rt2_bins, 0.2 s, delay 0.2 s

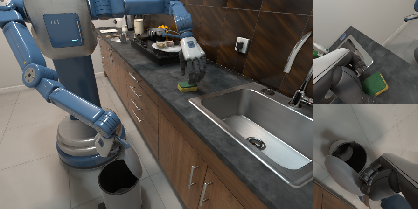R 701 128 589, -50 58 -64, -6 -76 -64, 6, tips 21 60 175, 30 91 177, 5 85 177, -18 84 173, -39 88 155. L 668 544 896, -1 5 -100, -99 17 2, 86, tips 21 -14 176, 29 -121 178, 6 -121 178, -17 -121 173, -39 -123 155. Camera 1396 16 1280, -76 36 -54, 43 90 0

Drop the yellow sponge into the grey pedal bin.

0 128 128 128 128 128 128 255 128 128 128 128 128 128 128 128 128 128 128 128 128 128 128 128 129 116 128 128 128 111 128 126 128 128 131 128 128 131 128 128 132 128 128 132 128
